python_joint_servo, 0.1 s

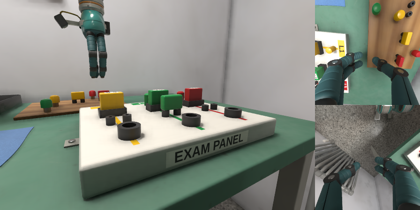R joints 150 98 -99 117 -64 95 139, 429 -305 161, -1 2 -100, 1 100 2, 34, tips 0 -26 145, 12 25 146, -12 25 147. L joints 114 79 -64 94 -79 102 88, 542 289 111, -2 0 -100, 72 69 -1, 21, tips 0 20 145, 12 -19 146, -12 -19 146. Torso joints 328. Base. Head 14 12. Camera 179 23 103, 95 24 -20, 25 -97 0
right.servo_j([2.625, 1.712, -1.720, 2.035, -1.125, 1.666, 2.428])
right.gripper.move(0.034)
right.move_thumb(0.000, -0.026, 0.145)
right.move_index(0.012, 0.025, 0.146)
right.move_middle(-0.012, 0.025, 0.147)
left.servo_j([1.985, 1.377, -1.112, 1.645, -1.384, 1.774, 1.528])
left.gripper.move(0.021)
left.move_thumb(0.000, 0.020, 0.145)
left.move_index(0.012, -0.019, 0.146)
left.move_middle(-0.012, -0.019, 0.146)
torso.move(0.328)
base.move(0.000, 0.000, 0.000)
head.move(0.249, 0.202)

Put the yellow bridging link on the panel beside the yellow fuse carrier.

right.move_middle(-0.012, 0.025, 0.146)
left.servo_j([1.966, 1.398, -1.112, 1.535, -1.418, 1.780, 1.393])
left.gripper.move(0.022)
left.move_thumb(0.000, 0.019, 0.145)
left.move_middle(-0.012, -0.018, 0.146)
head.move(0.247, 0.202)
